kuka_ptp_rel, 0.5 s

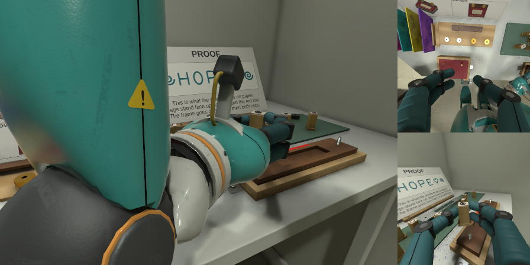R joints 134 2 -140 120 -86 103 106, 389 -221 895, 53 -84 -7, -85 -53 -3, 16, tips 0 -17 146, 12 16 146, -12 17 147. L joints 116 64 -62 109 -70 103 -15, 436 137 1058, 0 0 -100, 0 -100 0, 34, tips 0 26 145, 12 -25 146, -12 -25 146. Torso joints 420. Base. Camera 185 -39 989, 84 -39 -38, -42 -91 0

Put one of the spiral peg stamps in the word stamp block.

R: PTP_REL {A1 -6.86, A2 -2.07, A3 -4.72, A4 -3.88, A5 -0.82, A6 -0.29, A7 2.88}
R: GRIP(0.8)
L: GRIP(34.2)
